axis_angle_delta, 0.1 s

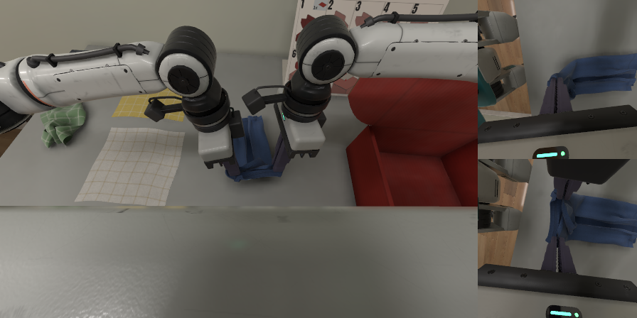R 335 -92 111, -11 5 -99, 99 9 -11, 5. L 323 12 113, -8 -19 -98, 99 10 -10, 3. Base. Head 0 62. Camera 134 0 515, 47 0 -88, 0 -100 0

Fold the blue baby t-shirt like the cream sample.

right position: 1.4 0.2 1.5; rotation: -0.18 0.98 0.03 1.5; gripper: 0.7
left position: 1.5 0.1 1.4; rotation: 0.03 1.00 -0.04 1.5; gripper: 0.0
base: 0.0 0.0 0.0
head: -0.1 -0.1
